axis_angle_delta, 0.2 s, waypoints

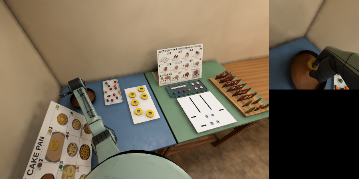R 642 433 60, 0 0 -100, 87 48 0, 1, tips 20 43 148, 21 72 150, 8 54 76, -13 52 68. Base. Camera 109 6 766, 67 5 -74, 7 -100 0

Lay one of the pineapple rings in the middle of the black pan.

position: 0.0 0.0 -0.9; rotation: 0.67 -0.73 -0.15 0.1; gripper: 0.0; thumb: 0.1 1.2 -0.4; index: 0.2 -1.3 -0.4; middle: 0.0 -0.1 0.0; ring: 0.0 0.0 0.0
base: 0.0 0.0 0.0
